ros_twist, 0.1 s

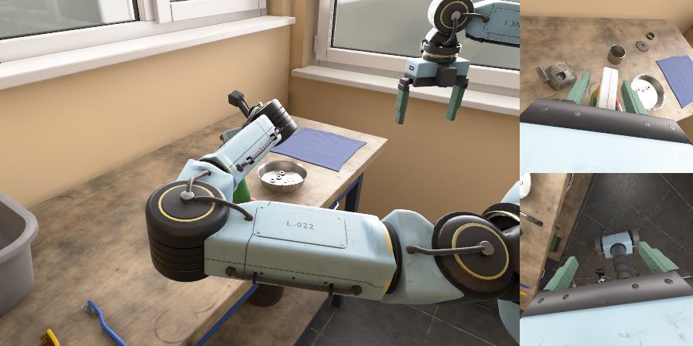R 419 47 289, 0 0 -100, 0 -100 0, 110. L 505 462 203, 76 29 -58, 36 -93 1, 57. Camera -270 520 580, 86 -13 -50, -15 -99 -1

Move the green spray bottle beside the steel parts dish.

right_twist: {linear: {x: 0.000, y: 0.000, z: 0.000}, angular: {x: 0.00, y: 0.00, z: 0.00}}
right_gripper: {position: 0.110}
left_twist: {linear: {x: 0.000, y: 0.000, z: 0.000}, angular: {x: 0.02, y: 0.04, z: 0.00}}
left_gripper: {position: 0.057}
